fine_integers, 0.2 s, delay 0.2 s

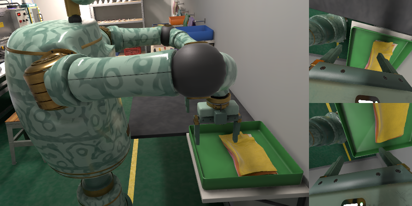R 431 -109 153, 0 0 -100, 100 -1 0, 106. L 432 108 154, 0 0 -100, 100 -1 0, 106. Base. Camera 260 -745 583, -2 91 -42, 100 -2 -7
43148,-10866,15291,-22266,-22151,1,10551,43169,10849,15427,22289,22080,-1,10573,0,0,0

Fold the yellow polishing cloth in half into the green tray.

38790,-11099,16982,-22240,-22125,193,10951,38942,11677,17033,22341,22134,-49,10973,-1,3,2
